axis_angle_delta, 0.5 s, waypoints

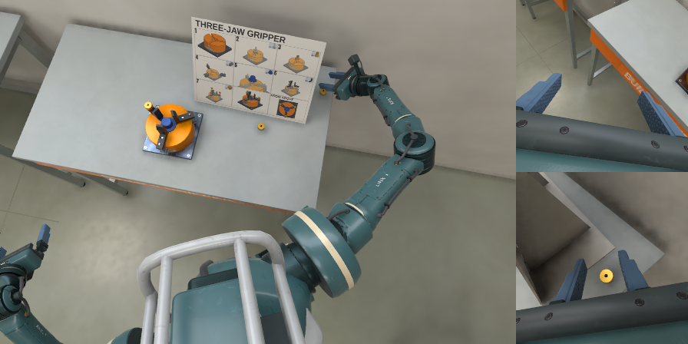R 470 -636 85, 74 19 -65, 25 -97 0, 46. L 488 384 239, 74 -6 -67, -8 -100 0, 110. Base. Camera 108 -102 1079, 22 -14 -97, -56 -83 -1

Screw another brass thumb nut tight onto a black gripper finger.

right position: -0.2 0.3 -6.0; rotation: -0.67 0.24 0.70 0.4
left position: 0.0 0.0 0.0
base: 0.0 0.0 0.0
